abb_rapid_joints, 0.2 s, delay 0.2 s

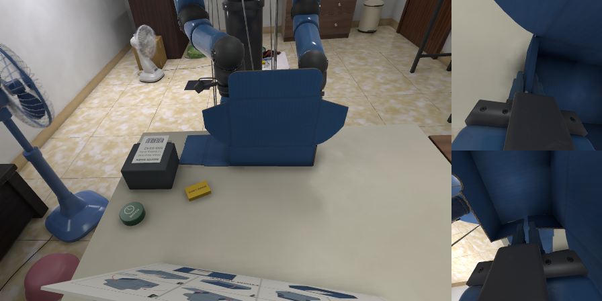R joints -22 17 79 0 -96 -64, 505 -42 874, 2 0 -100, 100 -7 2, 12. L joints -6 -2 89 -1 -57 3, 525 170 823, 50 -4 -87, -6 -100 2, 17. Torso joints 769. Base. Camera 1109 -7 1323, -75 -8 -65, -4 100 -8
T_ROB_R: MoveAbsJ [-22.1,16.8,79.4,-0.1,-95.6,-63.6], vmax, fine, tool0;
T_ROB_R: g_MoveTo 12.5;
T_ROB_L: MoveAbsJ [-6.1,-1.8,88.7,-0.6,-57.2,3.2], vmax, fine, tool0;
T_ROB_L: g_MoveTo 17.2;
Set_torso [769.2];
Set_base [0.0,0.0,0.0];

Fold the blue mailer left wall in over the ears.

T_ROB_R: MoveAbsJ [-21.9,16.8,77.6,-0.1,-94.8,-63.8], vmax, fine, tool0;
T_ROB_R: g_MoveTo 15.9;
T_ROB_L: MoveAbsJ [-6.5,-2.1,88.4,-2.0,-56.0,4.4], vmax, fine, tool0;
T_ROB_L: g_MoveTo 8.1;
Set_torso [767.4];
Set_base [0.0,0.1,0.0];
